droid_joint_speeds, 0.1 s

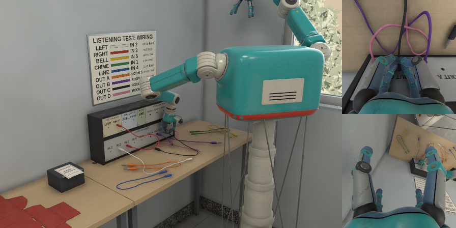R joints 136 27 -87 29 124 -115 -62, 478 -91 1488, 15 10 -98, -17 98 7, 126, tips 0 -73 123, 72 0 123, 0 72 123, -72 0 123. L joints 43 56 -67 90 55 -67 37, 465 355 826, 17 10 -98, -97 20 -14, 6, tips 0 6 120, 7 0 121, 0 -13 123, -15 0 123. Torso joints 549. Base. Camera -1316 776 1485, 93 -23 -29, -24 -97 -1

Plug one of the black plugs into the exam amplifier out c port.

[0.00, 0.02, 0.00, 0.03, 0.00, 0.01, 0.01, 0.00, 0.000, 0.000, 0.000, 0.000, 0.000, 0.000, 0.000, 0.000, 0.000, 0.000, 0.000, 0.000, 0.00, 0.00, 0.00, 0.00, 0.00, 0.00, 0.00, 1.00, 0.000, 0.000, 0.000, 0.000, 0.000, 0.000, 0.000, 0.000, 0.000, 0.000, 0.000, 0.000, 0.000, 0.000, 0.000, 0.00]
